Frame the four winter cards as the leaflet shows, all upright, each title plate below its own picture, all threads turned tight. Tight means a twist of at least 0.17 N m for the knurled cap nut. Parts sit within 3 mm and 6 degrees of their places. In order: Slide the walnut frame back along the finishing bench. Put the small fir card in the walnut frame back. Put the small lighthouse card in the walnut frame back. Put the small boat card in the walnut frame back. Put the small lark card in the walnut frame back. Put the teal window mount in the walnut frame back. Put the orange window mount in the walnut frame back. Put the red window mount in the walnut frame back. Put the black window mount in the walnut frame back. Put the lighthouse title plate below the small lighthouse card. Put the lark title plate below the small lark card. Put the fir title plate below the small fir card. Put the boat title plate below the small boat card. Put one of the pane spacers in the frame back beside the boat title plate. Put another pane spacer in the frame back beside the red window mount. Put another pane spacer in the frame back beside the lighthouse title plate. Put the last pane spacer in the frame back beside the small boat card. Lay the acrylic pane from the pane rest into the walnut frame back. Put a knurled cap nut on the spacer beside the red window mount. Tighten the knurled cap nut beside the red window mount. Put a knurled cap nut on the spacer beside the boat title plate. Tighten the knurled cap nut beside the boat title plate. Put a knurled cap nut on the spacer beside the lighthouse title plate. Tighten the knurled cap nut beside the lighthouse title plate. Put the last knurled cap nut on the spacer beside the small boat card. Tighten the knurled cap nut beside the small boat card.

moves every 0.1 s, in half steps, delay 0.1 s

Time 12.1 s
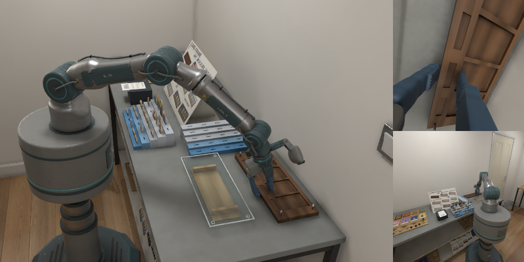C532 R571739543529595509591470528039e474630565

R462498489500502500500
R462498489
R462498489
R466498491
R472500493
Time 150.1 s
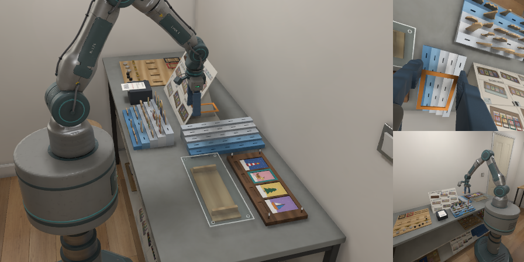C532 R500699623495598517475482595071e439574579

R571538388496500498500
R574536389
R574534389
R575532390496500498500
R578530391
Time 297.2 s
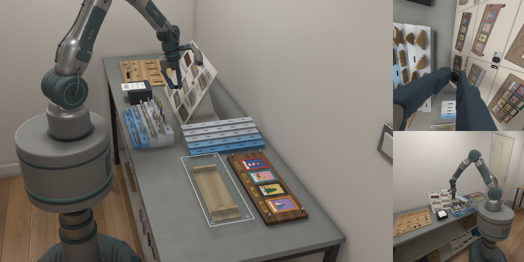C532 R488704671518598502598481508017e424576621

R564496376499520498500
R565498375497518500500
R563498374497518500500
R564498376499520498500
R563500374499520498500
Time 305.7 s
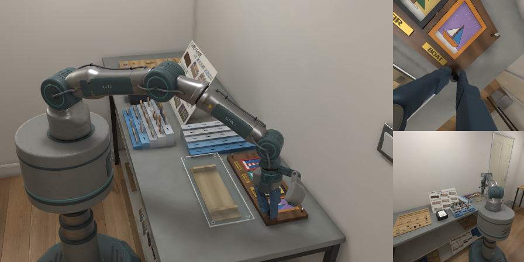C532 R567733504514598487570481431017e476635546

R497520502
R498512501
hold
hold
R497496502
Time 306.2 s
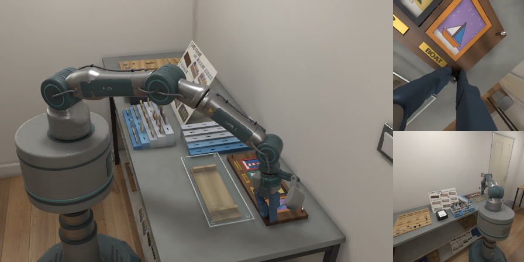C532 R567737503514598487570481431017e476638545

hold
hold
R497496502498500501504
hold
hold
hold
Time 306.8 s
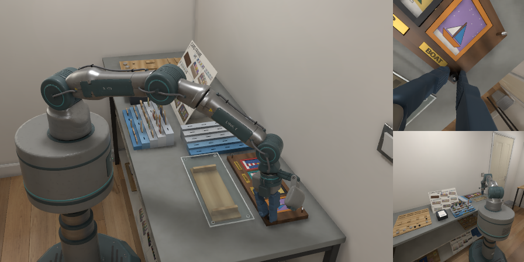C532 R567737504513598486570481432021e476638546

R498488501
R500472500
R502460499
R499458498
R497468500
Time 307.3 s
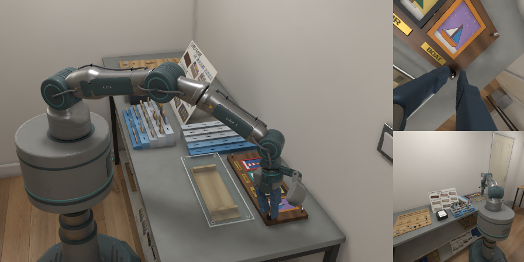C532 R568732503514598486570481432021e476636546

R497476502
R497486502
R497492502
hold
hold
R488482517500498500500
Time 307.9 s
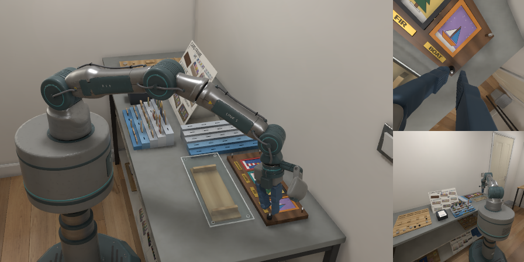C532 R568729503513598486570481432021e475634546

R478468537500494500500
R463462573500482497500
R446472601500470500500
R437480621500464500500
R435482625501462502500
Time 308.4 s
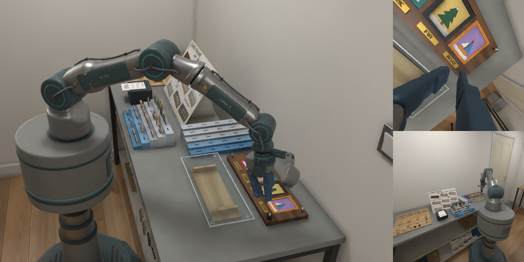C532 R561724516516598488578480440021e471617552

R435484625501464502500
R436484624501464502500
R437484626501466502500
R437482626501466502500
R439480627501466502500
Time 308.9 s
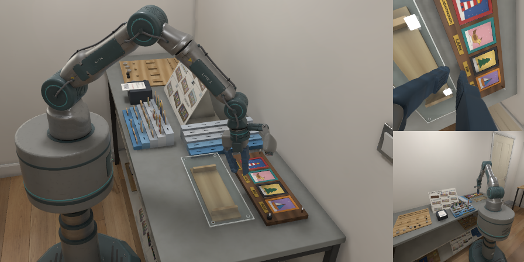C532 R545720547519598493592480467021e461596567

R439478627501466502500
R440478626502466503500
R440478626502466503500
R440476626503466500500
R440474626503466500500
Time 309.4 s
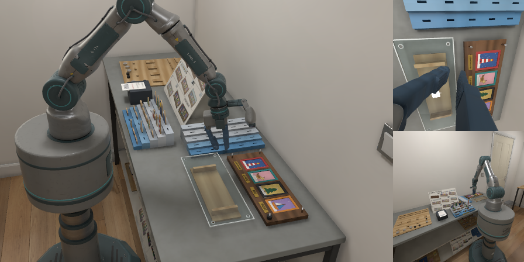C532 R530715578519598498598481496021e450584581

R440474626501466502500
R441476628501466502500
R441476628501466502500
R443476626503468500500
R443474626503468500500
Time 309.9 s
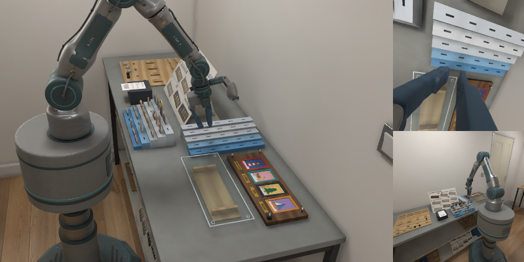C532 R515710609519598503595481524021e439577594

R443476626502466503500
R443476626502466503500
R443478626501466502500
R441476628503466500500
R441478628503466500500
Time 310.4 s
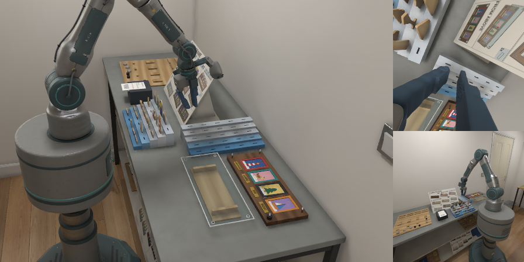C532 R500705641517598508584481550021e429573605

R443480626504466502500
R443482626501466502500
R443484629501466502500
R441486628501464502500
R441488628504464502500
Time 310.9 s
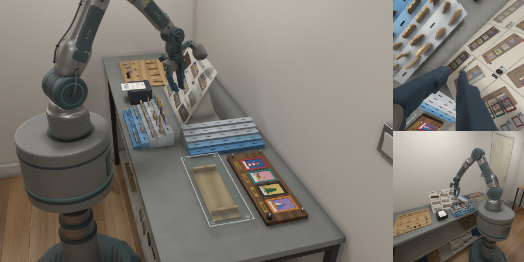C532 R485700672514598513566482573021e423574617

R441492628504464502500
R443494629503466500500
R443498629503466500500
R441502628501464502500
R440508626501464502500
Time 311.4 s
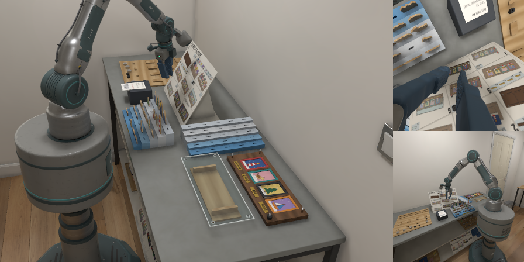C532 R470699704509598516541482589021e420579631

R440514626503464500500
R440520626504464502500
R442528625504464502500
R443536624503464500500
R442544619503462500500
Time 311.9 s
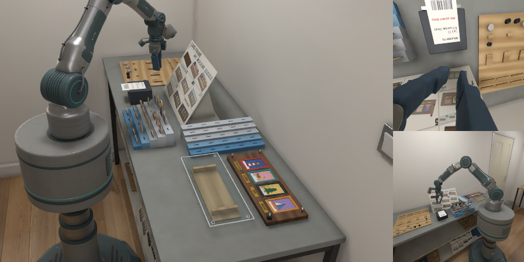C532 R455704735502598518512482598021e418592650

R442552615503462500500
R447566608503466500500
R451574598503470500500
R463574576503478500500
R473564553504486502500
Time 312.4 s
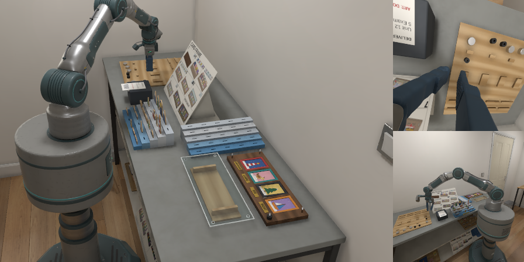C532 R441718763497598517482482597021e415616669

R484550532
R491536517
R494522509
R497512502
R497504500
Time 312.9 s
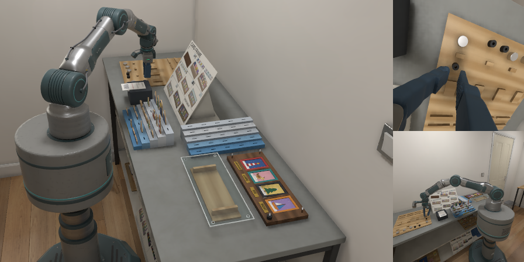C532 R437731771495598518476481595021e415630676

hold
hold
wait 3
R501498494
hold
R501496494
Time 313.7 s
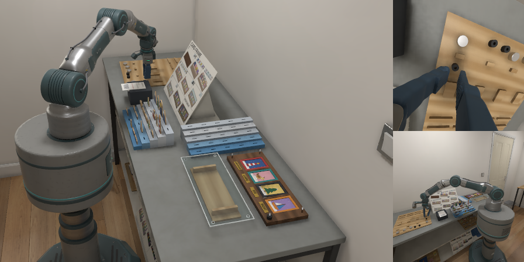C532 R437732771495598519476481595021e415630676

hold
hold
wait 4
R494510502
R492522506
R492528506
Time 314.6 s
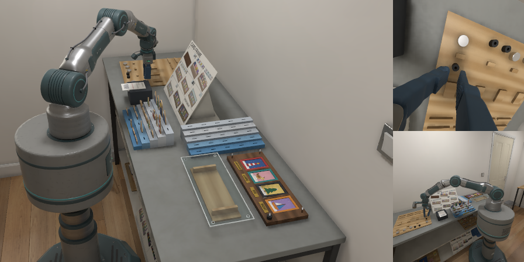C532 R437733772495598519476481595021e415630676

R496522505
R497520500
R499516498
R498510497
R499508496
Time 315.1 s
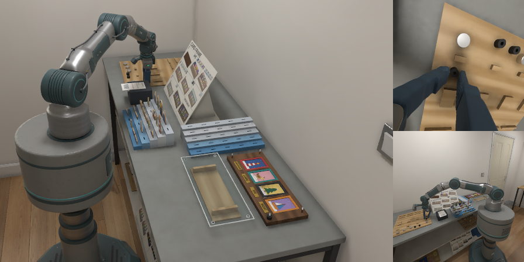C532 R437739773495598519476481595021e415636678

hold
hold
hold
R498498497499500498493
hold
hold
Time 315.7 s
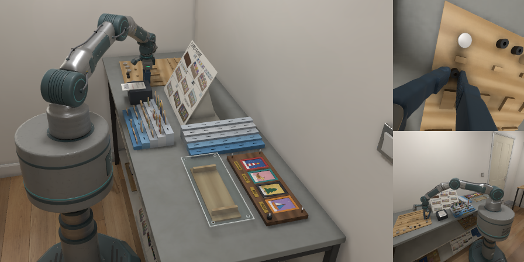C532 R437740773496598518476481595018e415636678

hold
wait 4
R498482497
R499466498
R499456498
R499464496
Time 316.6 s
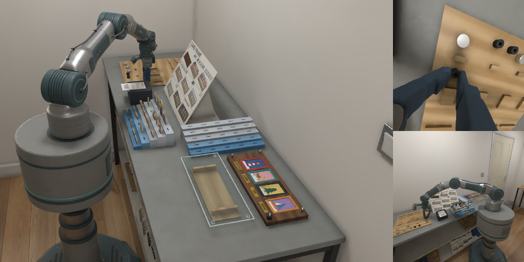C532 R436736773496598518476481595017e414634677

R499474498
R499484498
R499490498
hold
hold
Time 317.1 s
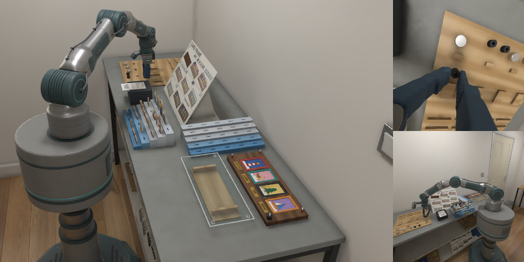C532 R437732773496598518476481595017e414632677

hold
R500474487500502500500
R503450475500506500500
R513422448500518500500
R519414420500530500500
R530414397500542500500
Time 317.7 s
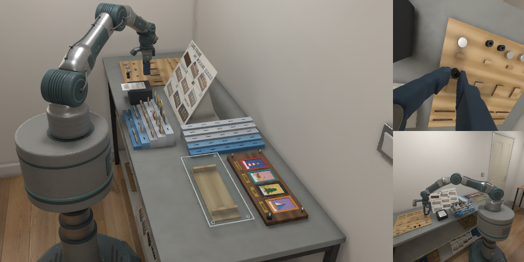C532 R438725768497598519481481596017e414622673

R536424385497546500500
R541436378497548500500
R542444377497548500500
R547454374497550500500
R551460373497550500500
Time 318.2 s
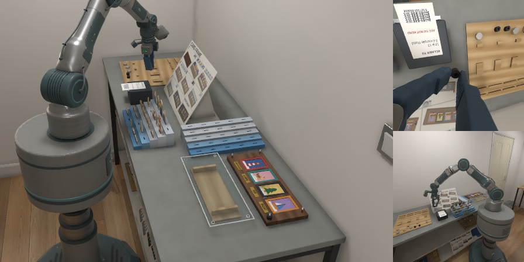C532 R447707741504598520520480596017e414593652

R556468372497550500500
R559472372497548500500
R561480373497548500500
R564484373497550500500
R567490373497550500500
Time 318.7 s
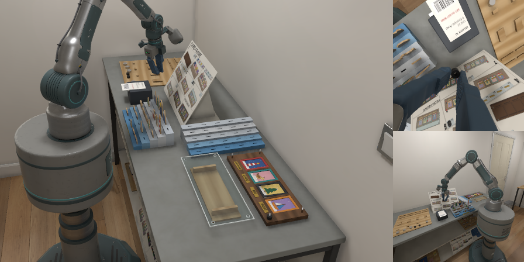C532 R463699706512598516561480577017e416577630

R571494375497550500500
R575498377497548500500
R579500379497548500500
R580504381497548500500
R583508384496548498500
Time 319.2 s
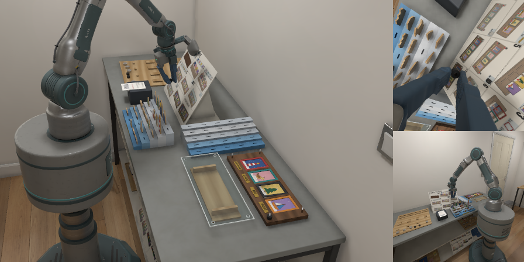C532 R480698679516598510586481548017e420574619

R587512386496546498500
R588514388499546498500
R592516390499546498500
R594518393498546497500
R597520396496544498500
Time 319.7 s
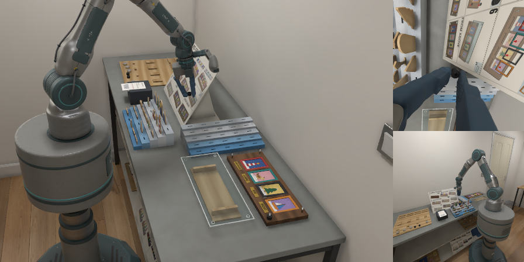C532 R502702651518598503598482511017e430575611

R596522399497544500500
R600524401499544498500
R603526404499544498500
R604528406498542497500
R605530410498542497500
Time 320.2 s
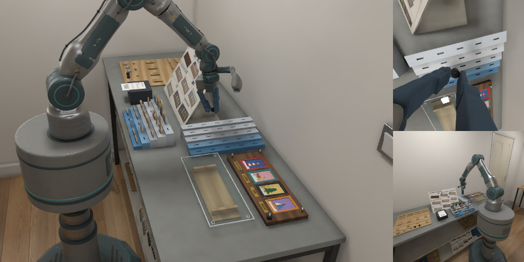C532 R527708627517598496595482473017e446584605

R607534413499540498500
R610536416499540498500
R609542419499540498500
R604544426498538497500
R588546441498528497500
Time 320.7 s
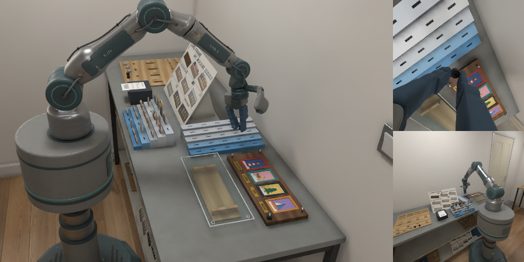C532 R553716606514598489580482442017e465601598

R568544458499518498500
R545536473
R526530485
R514520492
R506514495
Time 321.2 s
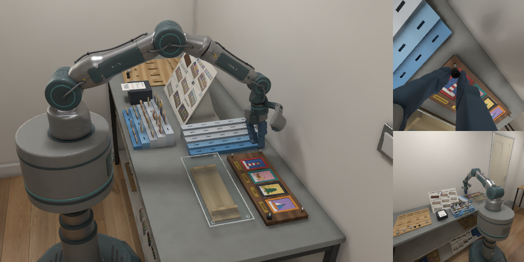C532 R569726596513598487570482431017e477619594

hold
hold
hold
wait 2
R497498502
hold
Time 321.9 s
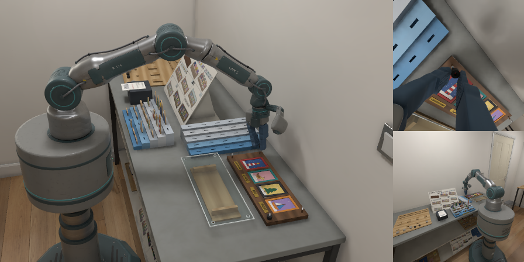C532 R570729595513598487570481431017e478621594

R497498502
hold
hold
R497498500
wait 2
R497506502
R498516504
R498520504
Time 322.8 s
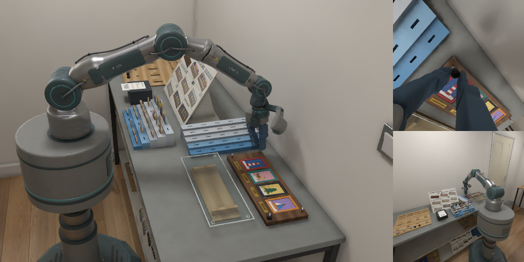C532 R570729596513598487570481431017e478621594

R498514501
R497508500
R497506500
hold
hold
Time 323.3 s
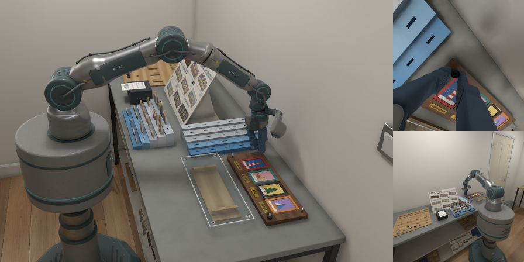C532 R570733596513598487570481431017e479623594

hold
R497508500
R497516500
R497520500
R499512498
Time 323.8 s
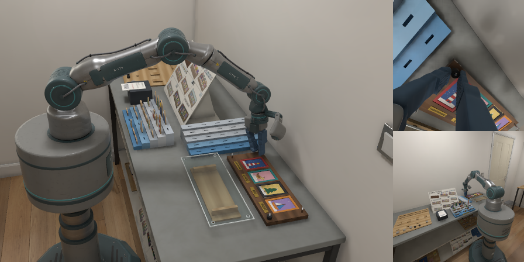C532 R570736596513598487570481431017e479625594

hold
hold
hold
hold
R498498501499500498510
R498498501499500498504
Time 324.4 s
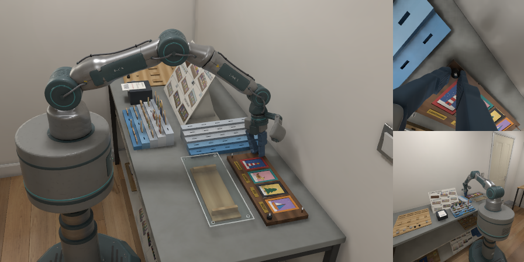C532 R570737596513598487570481431017e480626594

R497494500
R499482498
R500466497
R500458497
R499462498
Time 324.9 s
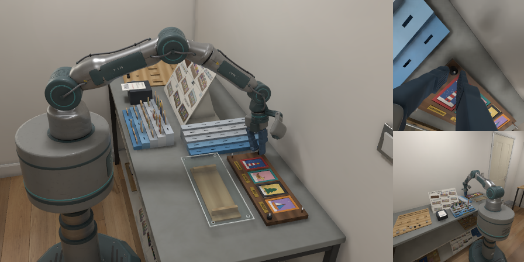C532 R571733596514598486570480432021e479624594

R497474500
R498482501
R497490500
hold
hold
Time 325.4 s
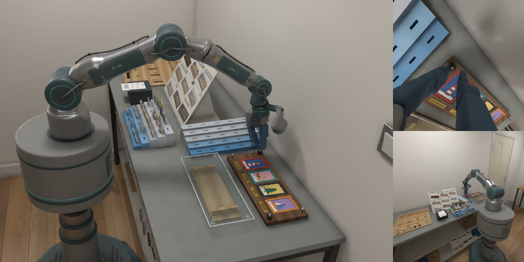C532 R571729596514598486570480432021e478621594

hold
R499498498
R499498496 B500502500
R500498490 B500505500
R499498486 B499508500
R501496482 B499510500
R503496478 B498511500
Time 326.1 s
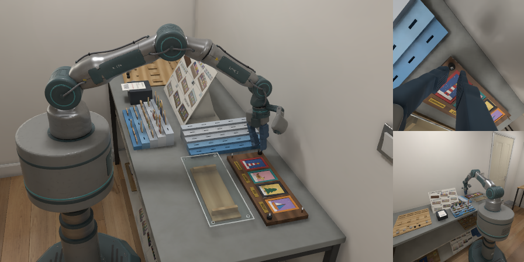C532 R571729595514598486570481432021e478621595

R505496474 B498513500
R505498471 B498515500
R504496469 B499516500
R505498471 B499517500
R506498468 B498517500
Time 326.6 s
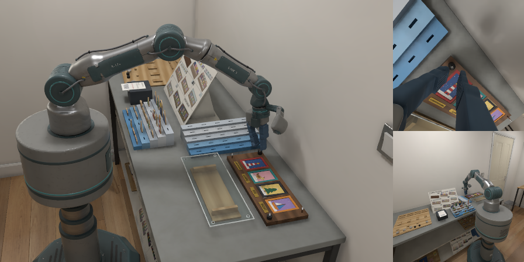C532 R571729595514598486570481432021e476623599

R506496468 B498516500
R504496469 B498515500
R505496474 B499514500
R505500476 B499513500
R503498480 B499511500
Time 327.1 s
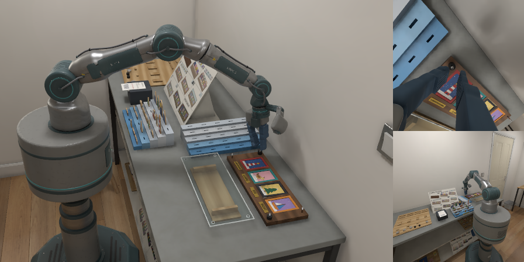C532 R571729595514598486570481432021e476624602

R499498483 B499509500
R499494488 B499506500
R500496493 B499504500
hold
hold
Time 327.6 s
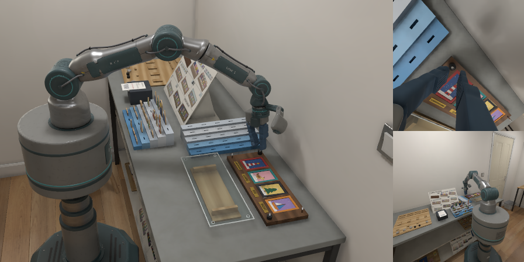C532 R571729595514598486570481432021e475625604

hold
R483480508500498500500
R463460518500494500500
R432444537500484500500
R404444553500474500500
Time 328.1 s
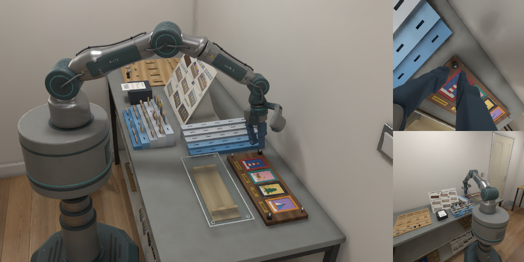C532 R566724597514598487572480434021e470615605

R388448568500464500500
R383454571500460500500
R383460577501458502500
R385462580500456503500
R389464585500454503500
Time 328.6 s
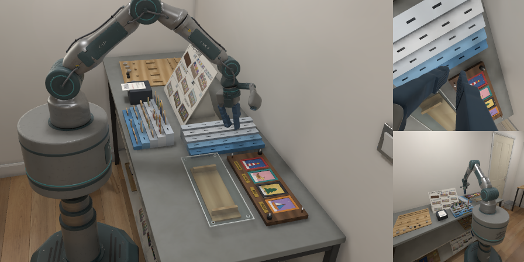C532 R542714612519598491588479457021e454593611

R392466590501452502500
R395468593502450503500
R397468596502448503500
R401470601500448503500
R404472606501446502500
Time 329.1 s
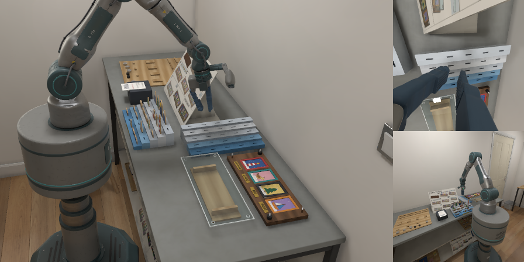C532 R515706635520598499598480497021e434578618

R409474612501444502500
R413478614502444503500
R416482617502446503500
R417484619502446503500
R421488621501446502500
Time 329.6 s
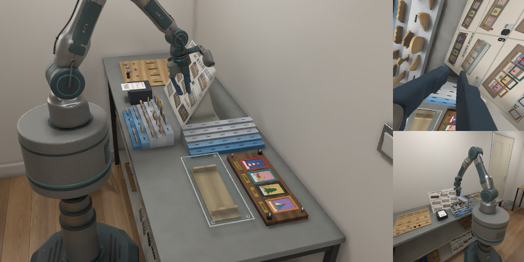C532 R492700662519598507589480541021e420571625

R422492622501446502500
R426498624502448503500
R426500624502450503500
R426504624502452503500
R425508625503454500500
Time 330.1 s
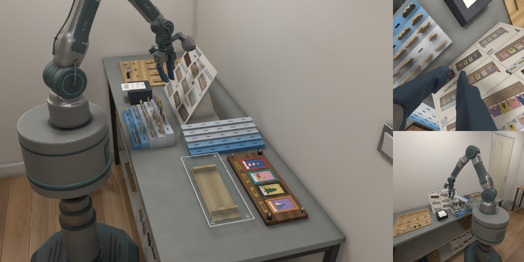C532 R473699692513598514562481576021e414572635

R426514624504456502500
R425518623502458503500
R425520620502460503500
R424522621503460500500
R422526619503462500500
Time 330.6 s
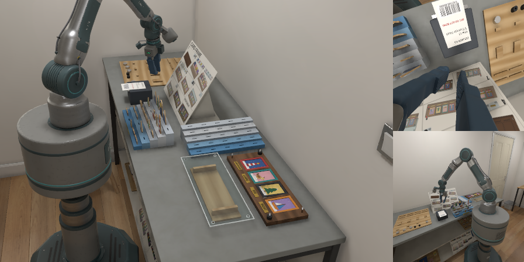C532 R454703723506598517530482594021e411578651

R422530619503464500500
R423534617501466502500
R422538615502468503500
R419542612502468503500
R419544612503470500500
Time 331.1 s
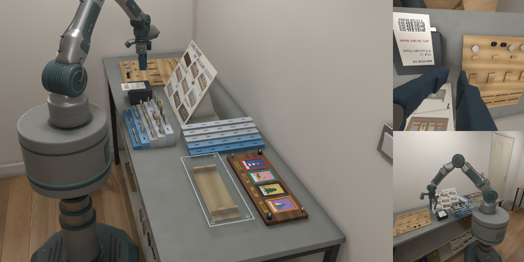C532 R435711752501598518500482598021e407590670

R420550606503470500500
R424554601503474500500
R434554585503482500500
R447548566
R464538542
